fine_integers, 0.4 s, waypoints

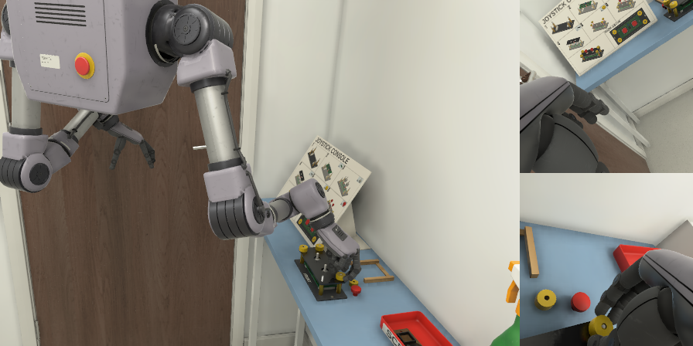R 285 -506 866, 0 0 -100, -12 -99 0, 20, tips 15 30 124, 22 65 126, 5 65 125, -12 43 56, -28 40 51. L 320 189 1019, 0 0 -100, -70 72 0, 96, tips 15 12 123, 26 -105 124, 5 -106 125, -16 -106 122, -40 -102 103. Base. Camera -721 -684 1484, 87 37 -34, 41 -91 6
28533,-50576,86645,31333,-1904,73,1991,1505,2977,12442,2201,6457,12580,500,6478,12547,-1179,4302,5592,-2772,4004,5093,31993,18919,101851,11804,-29091,61,9600,1503,1200,12308,2592,-10544,12443,500,-10620,12530,-1612,-10638,12167,-3972,-10203,10318,0,0,0

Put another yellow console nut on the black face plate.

28377,-50530,86582,30058,9183,30,2775,1513,2475,12392,2208,6913,12528,500,6942,12497,-1174,4206,5793,-2763,3959,5244,31985,18953,101856,11805,-29092,56,9600,1500,1195,12309,2592,-10541,12444,500,-10617,12531,-1612,-10637,12167,-3972,-10202,10319,-1,-9,0
